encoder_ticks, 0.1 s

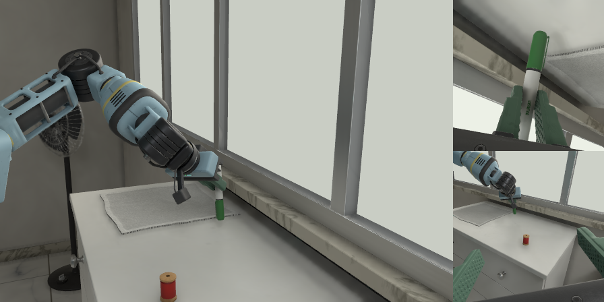R joints 67 18 -3 134 -92 80 -21, 404 -82 247, 21 97 -10, 94 -18 29, 110. L joints 8 122 7 116 -119 84 -53, 460 578 114, 24 76 -61, -97 18 -16, 16. Torso joints 413. Camera 794 -260 401, -34 91 -22, 94 35 1
2810,2257,2017,3569,1007,2959,1810,110,2137,3432,2133,3371,697,3001,1446,16,413

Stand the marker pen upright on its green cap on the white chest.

2813,2257,2016,3569,1006,2960,1811,110,2124,3446,2109,3400,634,2998,1408,10,412
